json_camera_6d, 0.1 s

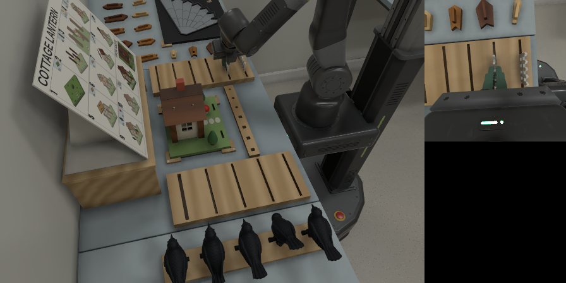R 48 -285 1157, -8 24 97, 98 -18 12, 4. Base. Camera 763, -2 -63 -77
{"arm": {"position": [0.048, -0.285, 1.157], "rotation": [-0.207, -0.954, 0.218, 0.975, -0.184, 0.123], "gripper": 0.004}, "base": [0.000, 0.000, 0.000]}

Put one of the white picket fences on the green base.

{"arm": {"position": [0.048, -0.285, 1.157], "rotation": [-0.208, -0.954, 0.217, 0.975, -0.184, 0.123], "gripper": 0.000}, "base": [0.000, 0.000, 0.000]}
